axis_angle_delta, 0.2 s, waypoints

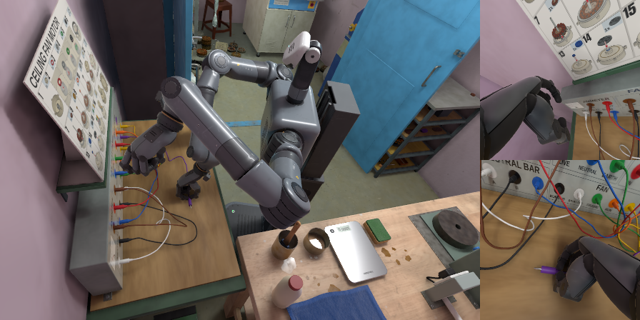R 386 220 11, -19 32 -93, 98 1 -20, 0, tips 17 35 108, 24 52 109, 6 44 75, -13 40 66. L 471 387 383, 3 15 -99, -61 -78 -13, 18, tips 18 -22 107, 26 -70 109, 6 -44 75, -13 -40 67. Base. Camera 282 818 951, -7 -67 -74, -99 -7 16

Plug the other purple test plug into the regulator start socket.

right position: -0.2 0.0 1.5; rotation: -0.46 0.83 -0.33 0.2; thumb: 0.1 0.5 -0.2; index: 0.0 -0.4 -0.2; middle: 0.0 0.0 -0.5; ring: 0.0 0.1 -0.4
left position: 0.0 0.0 0.0; gripper: 1.8; thumb: 0.0 -0.1 0.0; index: 0.0 -0.1 0.0; middle: 0.0 0.0 -0.1; ring: 0.0 0.0 0.0
base: 0.0 0.0 0.0
